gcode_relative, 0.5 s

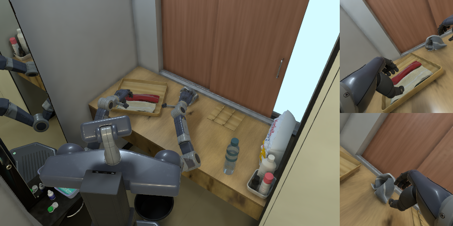R 780 -249 892, 60 -11 -79, 78 -17 61, 45, tips 15 17 124, 21 76 125, 4 77 125, -13 77 121, -28 79 109. L 681 93 949, 40 -21 -89, -87 22 -44, 46, tips 15 -17 124, 21 -77 125, 4 -77 125, -13 -78 122, -28 -80 110. Base. Camera -648 -304 2235, 69 8 -72, 9 -100 -1

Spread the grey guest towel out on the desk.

T1 G91 G1 X31.1 Y-2.8 Z-29.9 A2.1 B1.4 C4.9 S43.8
T2 G91 G1 X0.0 Y0.0 Z0.0 A0.0 B0.0 C0.0 S46.0
